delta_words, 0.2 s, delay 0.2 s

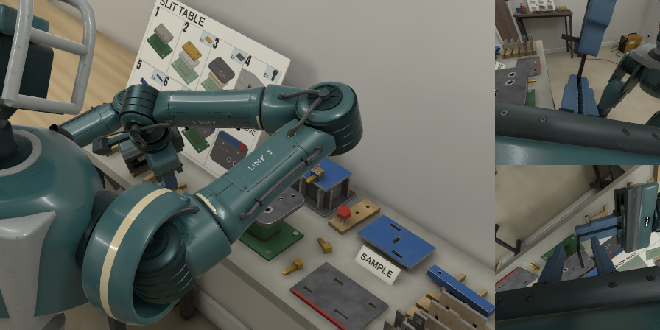R -144 873 1077, 9 92 38, -44 -31 84, 40. L -144 923 1107, 42 21 -88, -90 22 -38, 4. Base. Camera 1070, 0 62 78, 100 0 0

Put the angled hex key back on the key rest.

R right 39 up 25 near 16 tipnear 3 cw 6 tipleft 1 L right 4 down 14 away 11 tipaway 14 cw 5 tipright 11 close 4 B500500500
